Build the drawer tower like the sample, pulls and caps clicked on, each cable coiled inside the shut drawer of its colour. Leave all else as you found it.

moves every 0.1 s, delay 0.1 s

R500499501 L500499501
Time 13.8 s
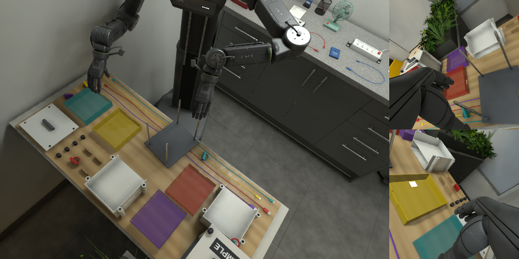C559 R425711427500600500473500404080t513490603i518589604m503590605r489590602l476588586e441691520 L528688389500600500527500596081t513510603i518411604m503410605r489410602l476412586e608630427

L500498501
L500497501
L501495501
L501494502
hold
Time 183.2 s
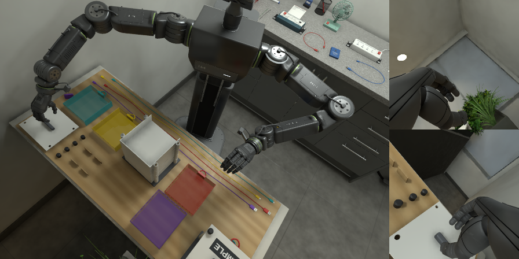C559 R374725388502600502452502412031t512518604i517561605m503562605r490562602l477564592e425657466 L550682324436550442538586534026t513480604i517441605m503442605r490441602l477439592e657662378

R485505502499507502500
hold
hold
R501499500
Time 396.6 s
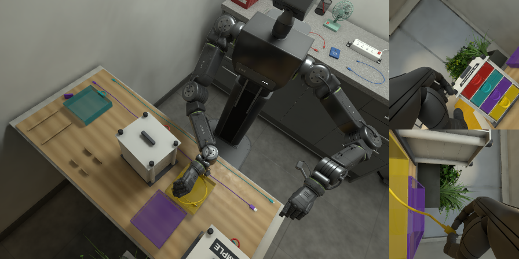C559 R509725314417549475500454411002t514528591i515547592m505538552r491536547l482536542e528705420 L597688288469586459570550551015t514480590i514441592m505464562r492466555l482467550e689677358

R505500519496504495500
R502498519494505493500
R502499518494505491500
R502499516493506491500
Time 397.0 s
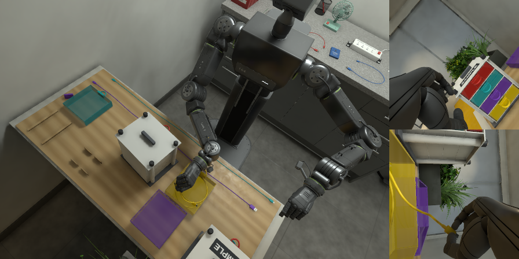C559 R511726319418552476494451413002t514528591i515547592m505538552r491536547l482536542e527708424 L597688288469586459570550551015t514480590i514441592m505464562r492466555l482467550e689677358

R503502514493507490500
R504506511493508488500
R505515509493510485500
R505525507494512481500
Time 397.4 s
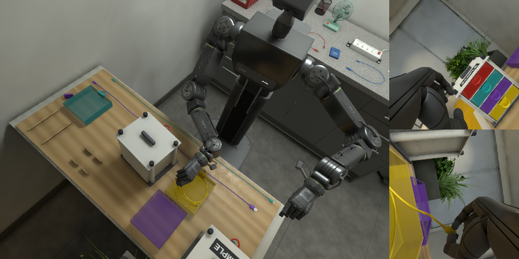C559 R512727324424561477481446418002t514528591i515547592m505538552r491536547l482536542e528712426 L597688288469586459570550551015t514480590i514441592m505464562r492466555l482467550e689677358

R506535505495514477500e516499491
R505542504496514473500e511494488
R504536503497512476500e506493489
R502521502e503495493
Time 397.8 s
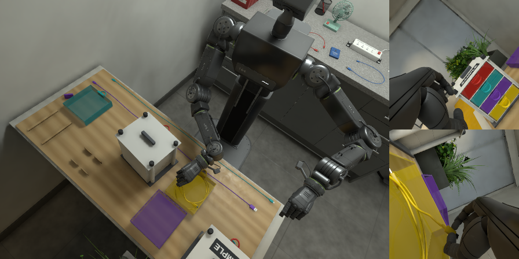C559 R514741326442580485451451428002t514528591i515547592m505538552r491536547l482536542e534712424 L597688288469586459570550551015t514480590i514441592m505464562r492466555l482467550e688677358

hold
hold
R500499502
hold
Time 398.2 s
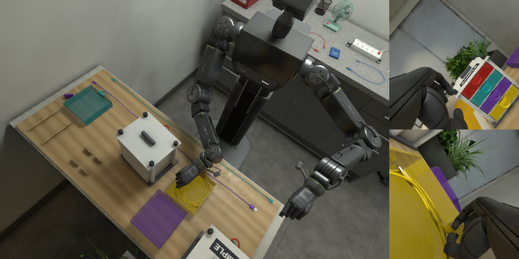C559 R515744326449585486444455431002t514528591i515547592m505538552r491536547l482536542e534711423 L597688288469586459570550551015t514480590i514441592m505464562r492466555l482467550e688677358

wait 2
R498499502 L499499503
R497499502
hold
L499499502
hold
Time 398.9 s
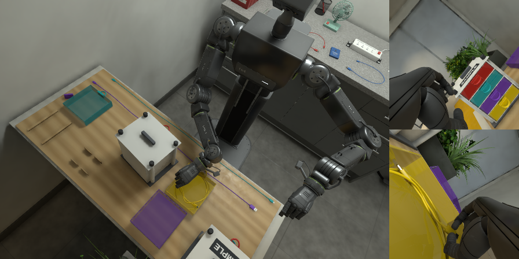C559 R514744326449585486444455430002t514528591i515547592m505538552r491536547l482536542e533711423 L597688288469586459570550551015t514480590i514441592m505464562r492466555l482467550e688677358

hold
Rt502518489i504482487
Rt501508496i502492495
Rt500499500i500501500
hold
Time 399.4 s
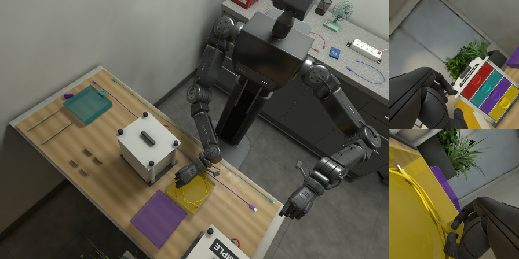C559 R514744326449585486444455430002t515528591i516547593m505538552r491536547l482536542e533711423 L597688288469586459570550551015t514480590i514441592m505464562r492466555l482467550e688677358

Rt500498500i500502500
Rt500497500i499503500
Rt500495500i499505500
Rt500494500i499508499m500499504r500498502l500499501
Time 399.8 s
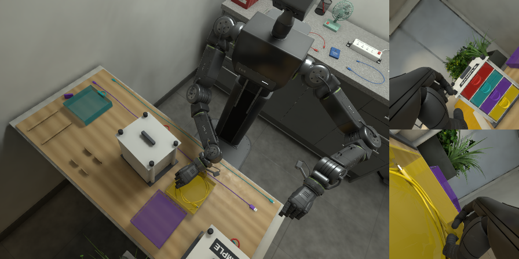C559 R514744326449585486444455430006t514526591i515550593m505538552r491536547l482536542e533711423 L597688288469586459570550551015t514480590i514441592m505464562r492466555l482467550e688677358

Rt500496500i499506499m500498506r500498505l500499503
Rt500499500m500499507r500499504l501498506
Rm500500506r500500503
R500497501m500500504r500500502l500500502
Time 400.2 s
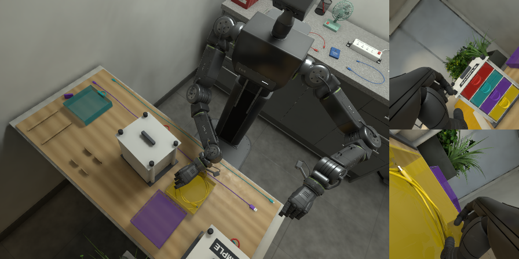C559 R514744326449585486444455430012t514522591i514557592m505537559r491534551l482534547e533711423 L597688288469586459570550551015t514480590i514441592m505464562r492466555l482467550e688677358

R500493501l500500501e496496498
R500486501r500500502l500500501e494495498
R500480502l501499502e493494498
R500475502r500500502l500500501
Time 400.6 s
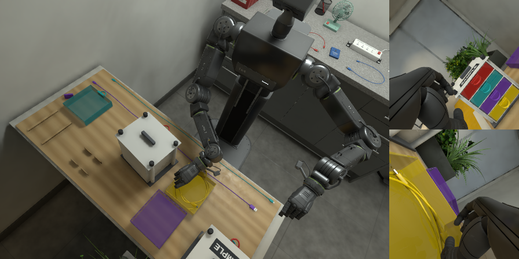C559 R514742326449585486444455430012t514522591i514557592m505536562r491534553l482533549e532711423 L597688288469586459570550551015t514480590i514441592m505464562r492466555l482467550e688677358

R500474502r500500502l500500501
R499478502
R499484501
R500490501
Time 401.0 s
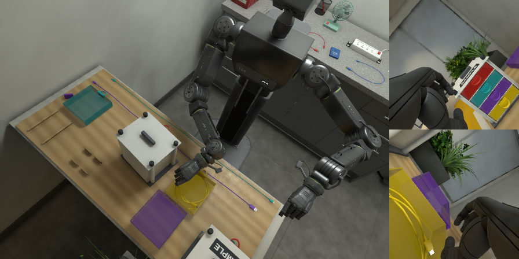C559 R514733326449585486444455430012t514522591i514557592m505536562r491534555l482533550e530709423 L597688288469586459570550551015t514480590i514441592m505464562r492466555l482467550e688677358

R500495501
hold
hold
R500496502t500502500i500498500
R500492502t500503499i500497499
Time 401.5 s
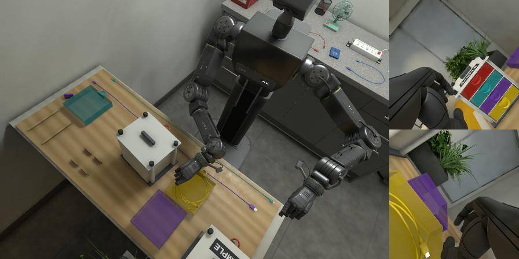C559 R514732326449585486444455430012t514522591i514557592m505536562r491534556l482533550e530709422 L597688288469586459570550551015t514480590i514441592m505464562r492466555l482467550e688677358

R499489502t500501500i500499500
R499489502t500503499i500497499r500500499
R500491502t500499500i500500501r501500500
R500494501t500499500r501500500
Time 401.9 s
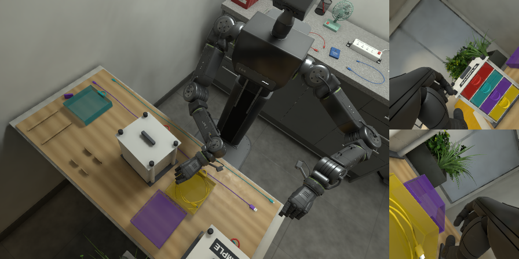C559 R514729326449585486444455430009t514524590i515555591m505536562r491534555l482533550e529708422 L597688288469586459570550551015t514480590i514441592m505464562r492466555l482467550e688677358

Ri500501500r500500501
Rr499500500
hold
hold
R500499502 B497502498
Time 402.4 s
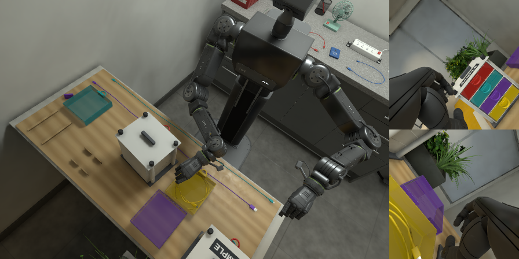C559 R514728326449585486444455430010t514523590i515555591m505536562r491534556l482533550e529708422 L597688288469586459570550551015t514480590i514441592m505464562r492466555l482467550e688677358

B487509494
B475517489
R504496504499500500500 B464525484
B457530480
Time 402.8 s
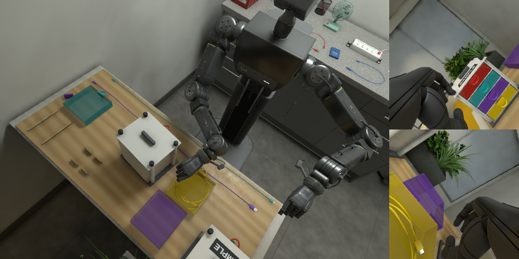C559 R517728330449585487443455431010t514523590i515555591m505536562r491534555l482533550e534708426 L598688290469586459571549550015t514480590i514441592m505464562r492466555l482467550e693677359

B455531479
B459529481
B467523485
B478515490
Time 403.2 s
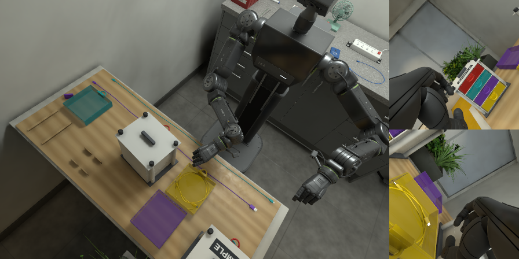C559 R533727345448585490439454435010t514523590i515555591m505536562r491534555l482533550e554708439 L612687301466586461574550545015t514480590i514441592m505464562r492466555l482467550e708677362

hold
hold
hold
hold
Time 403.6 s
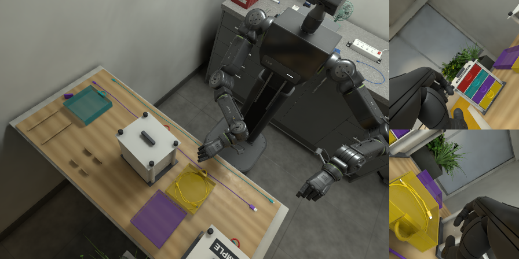C559 R536727348448585491438455436010t514523590i515555591m505536562r491534555l482533550e559708443 L615688303466586462575550544015t514480590i514441592m505464562r492466555l482467550e711678363

hold
hold
hold
hold
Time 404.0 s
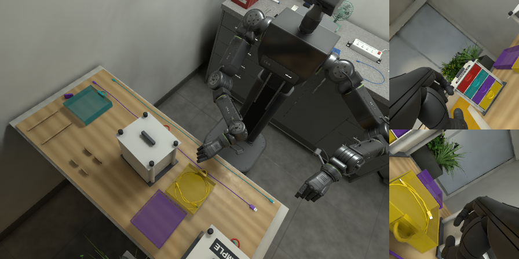C559 R536727348448585491438455436010t514523590i515555591m505536562r491534555l482533550e559708443 L615688303466586462575550544015t514480590i514441592m505464562r492466555l482467550e712677363

hold
hold
hold
hold
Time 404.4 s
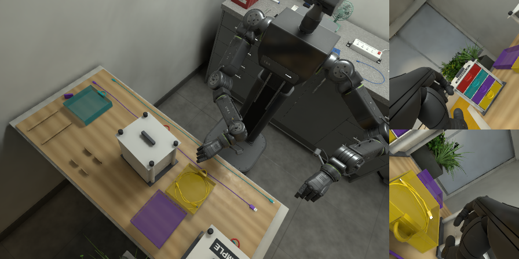C559 R536728348448585491438455436010t514523590i515555591m505536562r491534555l482533550e559708443 L614688303466586462575550544015t514480590i514441592m505464562r492466555l482467550e712677363

Rt500500501i500501502m500500501
Rt500494507i499508509m499501510r500499504l501499501
Rt500482514i500521514m499510528r500501521l502496511
Rt500475512i501527510m498533539r498523542l499508532
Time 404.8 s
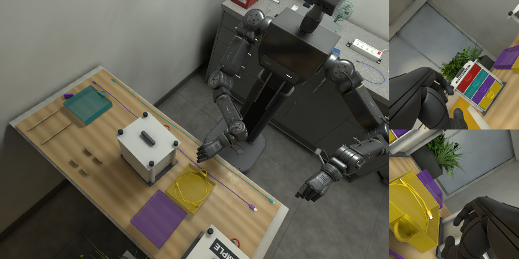C559 R536728348448585491438455436016t514520595i514561598m505536568r491533558l482532551e559708443 L614688303466586462575550544015t514480590i514441592m505464562r492466555l482467550e712677363

Rt500474505i502524503m499550531r498552541l494535539
Rt498483500i503512499m499543515r498551524l492553524
Ri503505499m500524502r500531505l493544505
Rt499496499m500509499r500513498l499523495
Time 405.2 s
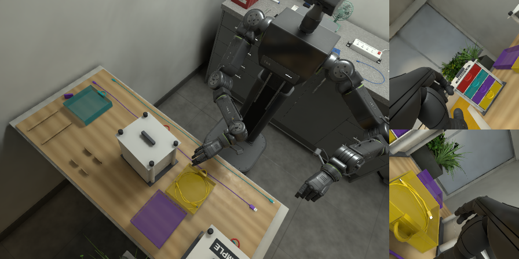C559 R536727348448585491438455436080t513492604i516588604m503585606r489581604l476572592e559708443 L614688303466586462575550544015t514480590i514441592m505464562r492466555l482467550e712677363

Rr500507499l501510496
Rm500501500
hold
hold
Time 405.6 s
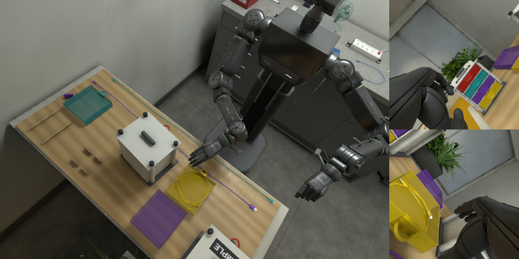C559 R536728348448585491438455436080t513489603i518589604m503590605r489590602l476588586e559708443 L614688303466586462575550544015t514480590i514441592m505464562r492466555l482467550e712677363

R501499499501498496500t500509501i500492501m500496500r500496500l500498501
R502500495502495491500t500514501i500487501m500490500r500490500l500494503
R504500489505491482500t500516501i500486501m500488500r500488500l500492504
R506501484507487475500t500513500i500488500m500488500r500489500
R507501480508485470500t500513500i500488500m500488500r500488500l501494503e490473482
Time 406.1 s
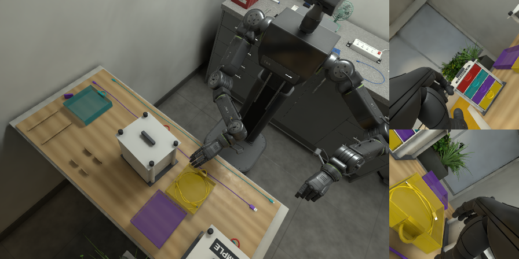C559 R537728345461592492437466430060t513504604i518575605m503579605r489579602l476581589e559705440 L614688303466586462575550544015t514480590i514441592m505464562r492466555l482467550e712677363

R508502480509486470500t500513500i500489500m500488500r500488500l501491502e486463479
R506500484507490475500t500514500i500488500m500488500r500488500l500489501e486463480
R504499489505493482500i500489500m500488500r500488500l500488500e491470484
R502499495503496490500t500502500i500494500m500489500r500489500e496482490
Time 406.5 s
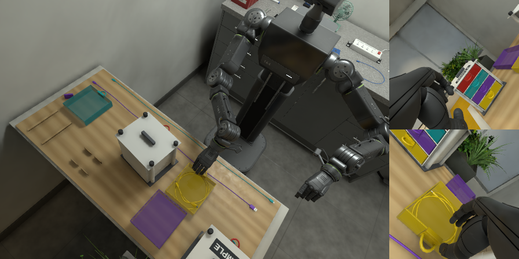C559 R541729339491600497441492419034t513518604i518562605m503566605r489566602l477571593e555696435 L614688303466586462575550544015t514480590i514441592m505464562r492466555l482467550e712677363

Rt500502500i500496500m500495500r500494500l500492499
R500498502500500498500m500500499r500497500
R500499502t501513497i499492498m500498499l500495500
Rt499500500i500499500m500500501
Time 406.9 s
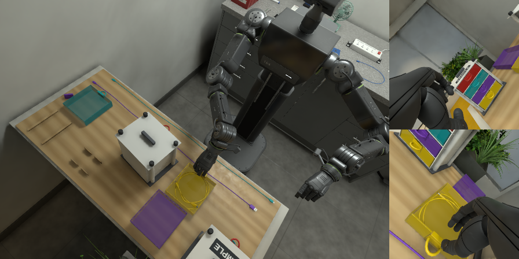C559 R541729338500600500444500417021t513522604i518555606m503557605r489557602l477560591e554692433 L614688303466586462575550544015t514480590i514441592m505464562r492466555l482467550e712677363

Rt500508498i500496499m500497500
Rt499497501i500503501m500501500e493490499
Rt500496501i500503501m500499500e485481499
Re480473499
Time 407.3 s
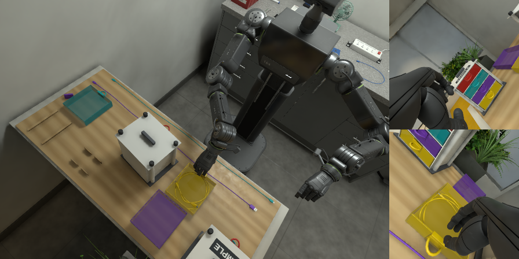C559 R542729337500600500443500418012t513529603i518551605m503556605r489556602l477558592e553692433 L614688303466586462575550544015t514480590i514441592m505464562r492466555l482467550e712677363

R499499502500500500500i500502500e482470498
Rt500499500e485468497
Re488465495
R500499502e492466494
